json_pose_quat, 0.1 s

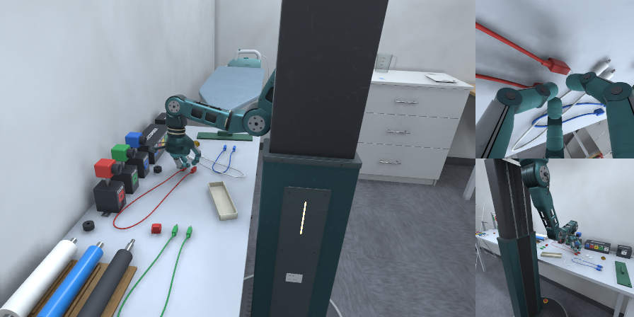R 166 387 36, 48 -14 -87, 83 -24 50, 15, tips 0 -5 151, 21 12 153, -16 9 153. Base. Camera -884 119 596, 89 7 -45, 10 -99 4
{"arm": {"position": [0.166, 0.387, 0.036], "rotation": [0.207, 0.771, 0.582, 0.155], "gripper": 0.015, "thumb": [0.000, -0.005, 0.151], "index": [0.021, 0.012, 0.153], "middle": [-0.016, 0.009, 0.153]}, "base": [0.000, 0.000, 0.000]}

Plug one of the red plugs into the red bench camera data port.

{"arm": {"position": [0.166, 0.386, 0.030], "rotation": [0.206, 0.770, 0.583, 0.155], "gripper": 0.014}}
